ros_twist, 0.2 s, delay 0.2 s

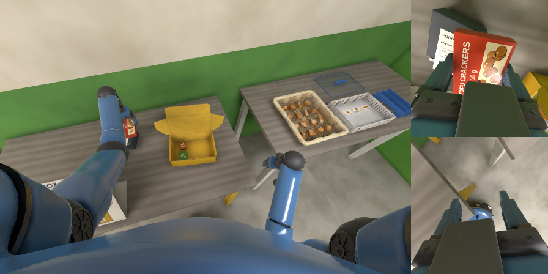R 427 -309 902, 31 -4 -95, -15 -99 0, 68. L 608 464 932, 0 1 -100, 32 -95 -1, 82. Base. Camera 99 1 1668, 53 3 -85, 6 -100 0

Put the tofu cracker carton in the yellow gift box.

right_twist: {linear: {x: 0.000, y: 0.000, z: 0.000}, angular: {x: 0.00, y: 0.00, z: 0.00}}
right_gripper: {position: 0.068}
left_twist: {linear: {x: 0.000, y: 0.000, z: 0.000}, angular: {x: 0.00, y: 0.00, z: 0.00}}
left_gripper: {position: 0.080}
cmd_vel: {linear: {x: -0.002, y: -0.031}, angular: {z: -0.03}}
